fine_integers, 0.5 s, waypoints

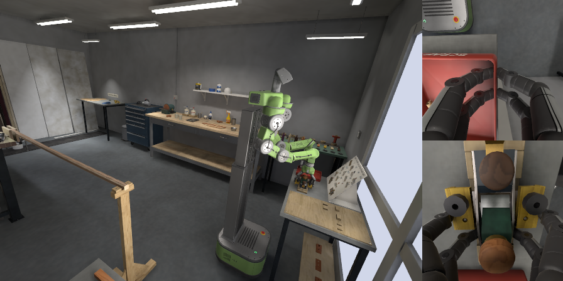R 372 122 28, -1 2 -100, -100 0 1, 115, tips 18 -61 145, 18 70 146, -18 34 146, -18 -27 146. L 341 413 28, 0 0 -100, 6 100 0, 0, tips 18 10 144, 18 -2 143, -18 0 143, -18 12 144. Base. Camera 301 -1441 766, -44 84 -32, 87 49 8
37218,12219,2759,-22171,22161,262,11504,1798,-6141,14508,1842,6963,14629,-1842,3409,14633,-1842,-2674,14553,34125,41329,2792,-988,-31369,70,0,1831,1025,14380,1842,-194,14337,-1842,-40,14307,-1842,1177,14412,0,0,0

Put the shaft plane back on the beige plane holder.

37156,12257,2706,-22184,22163,256,10018,1816,-1780,14214,1942,404,14213,-1842,-1770,12031,-1742,1729,12170,34049,41287,1366,-994,-31464,39,0,1830,-1474,12881,1842,3508,11338,-1942,3657,10910,-1742,-2726,11713,2,10,1
